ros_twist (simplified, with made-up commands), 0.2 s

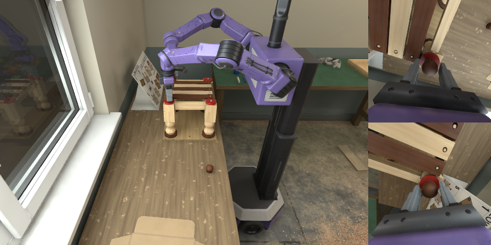R 571 -164 268, 0 0 -100, 86 52 0, 48. L 572 95 269, 0 0 -100, -17 99 0, 48. Base. Camera 472 1174 897, 2 -80 -60, -100 -2 0

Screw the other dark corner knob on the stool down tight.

right_twist: {linear: {x: 0.000, y: 0.000, z: 0.000}, angular: {x: -0.02, y: -0.02, z: 1.67}}
right_gripper: {position: 0.048}
left_twist: {linear: {x: 0.000, y: 0.000, z: 0.000}, angular: {x: -0.03, y: -0.02, z: 1.65}}
left_gripper: {position: 0.048}
cmd_vel: {linear: {x: 0.000, y: 0.000}, angular: {z: 0.00}}
